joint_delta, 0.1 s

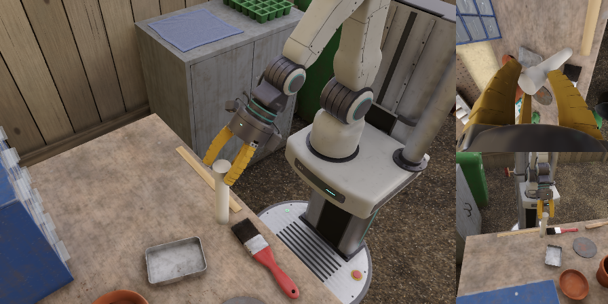R joints 2 2 139 1 -99, 451 -16 186, 63 -3 -78, -77 -13 -62, 54. Torso joints 504. Camera 752 387 752, -44 -56 -71, -79 61 1

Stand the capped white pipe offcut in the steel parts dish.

R500500500500500460
